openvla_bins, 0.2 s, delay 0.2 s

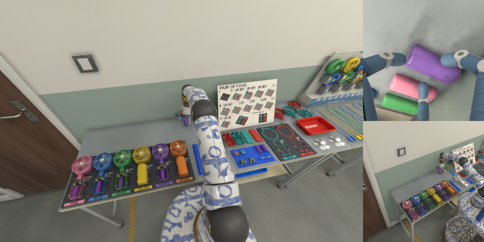R 41 -1 986, 2 69 72, -19 -71 68, 56, tips 0 -37 138, 31 19 137, -31 18 138. Base. Camera 730, 0 -70 -72

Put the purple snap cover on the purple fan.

128 130 130 128 128 128 87 128 133 124 125 126 124 131 126 124 128 128 128
